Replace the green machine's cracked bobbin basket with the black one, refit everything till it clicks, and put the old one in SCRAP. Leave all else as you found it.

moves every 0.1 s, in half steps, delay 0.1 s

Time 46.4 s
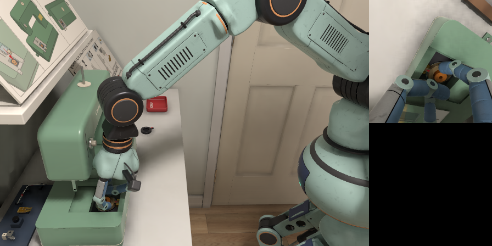C531 R464622374487599499401487495030t500520618i521512646m478512646e543516401

R500496500t500499503i502501501
R500496500t500499503i498500500
R500494500i497499500
R500490500t500501499
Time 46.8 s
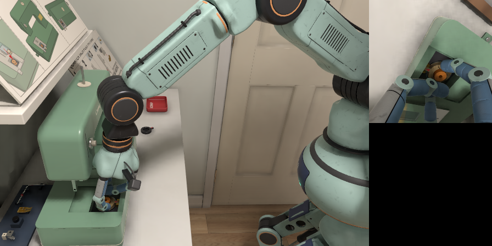C531 R464622374487599499401487495029t500519622i522512647m480511646e543516401

R500486500t500501498
R500482500
R500482500t500499500
R500482498t500499502i499500500
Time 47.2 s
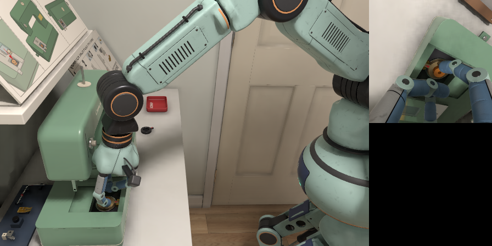C531 R464618374487599499401487494028t500520620i520511647m480511646e544514402

R500486498
R500492500
Rt500501498
hold
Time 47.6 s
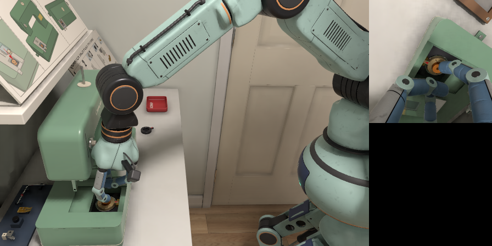C531 R465616374487599499401487494027t500519623i520511647m480511646e544513402

hold
Rt500500501
Ri503502499m496503500
Rt500499502
